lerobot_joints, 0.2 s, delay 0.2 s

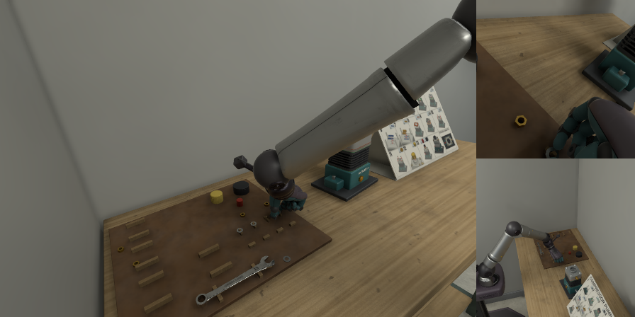R joints -9 41 19 91 -62 59 133, 606 102 12, 18 7 -98, 37 -93 0, 3, tips 18 33 107, 19 58 108, 6 43 72, -10 40 64, -21 40 57. Torso joints 594. Base. Camera 183 429 417, 82 -42 -40, -48 -87 -9
{"j1.pos": -9.3, "j2.pos": 40.8, "j3.pos": 18.6, "j4.pos": 90.8, "j5.pos": -62.0, "j6.pos": 59.1, "j7.pos": 133.1, "grip.pos": 3, "thumb_x.pos": 17.9, "thumb_y.pos": 32.9, "thumb_z.pos": 106.7, "index_x.pos": 18.7, "index_y.pos": 57.9, "index_z.pos": 108.0, "middle_x.pos": 6.1, "middle_y.pos": 43.3, "middle_z.pos": 71.7, "ring_x.pos": -9.9, "ring_y.pos": 40.1, "ring_z.pos": 63.8, "little_x.pos": -21.1, "little_y.pos": 39.7, "little_z.pos": 56.8, "t1.pos": 594.0, "forward.pos": 0.0, "left.pos": 0.0, "turn_left.pos": 0.0}

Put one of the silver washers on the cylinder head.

{"j1.pos": -8.9, "j2.pos": 39.1, "j3.pos": 19.1, "j4.pos": 90.5, "j5.pos": -60.6, "j6.pos": 60.3, "j7.pos": 131.1, "grip.pos": 0, "thumb_x.pos": 17.6, "thumb_y.pos": 37.5, "thumb_z.pos": 104.5, "index_x.pos": 19.5, "index_y.pos": 52.7, "index_z.pos": 106.2, "middle_x.pos": 6.1, "middle_y.pos": 43.3, "middle_z.pos": 68.7, "ring_x.pos": -9.9, "ring_y.pos": 40.1, "ring_z.pos": 60.8, "little_x.pos": -21.1, "little_y.pos": 39.7, "little_z.pos": 54.8, "t1.pos": 594.0, "forward.pos": 0.0, "left.pos": 0.2, "turn_left.pos": 0.0}
